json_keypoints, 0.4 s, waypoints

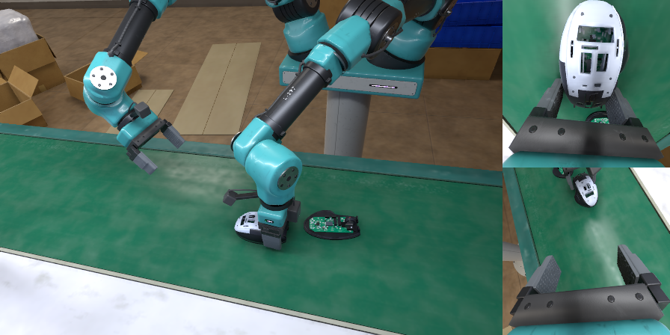R 750 -330 139, 10 71 -70, 99 -14 1, 94. L 797 -38 19, 0 -1 -100, -100 0 0, 70. Camera 1246 134 648, -67 -32 -67, -35 93 -10
{"right": {"points": [737.6, -414.7, 223.3, 693.8, -321.9, 139.2, 806.2, -337.6, 139.8]}, "left": {"points": [797.8, -36.4, 138.6, 752.4, -37.9, 18.8, 842.4, -38.1, 18.5]}}

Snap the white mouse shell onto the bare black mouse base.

{"right": {"points": [737.9, -414.7, 223.0, 694.0, -321.9, 138.8, 806.4, -337.6, 139.5]}, "left": {"points": [797.5, -38.0, 145.9, 757.1, -38.2, 25.9, 837.6, -38.1, 25.8]}}
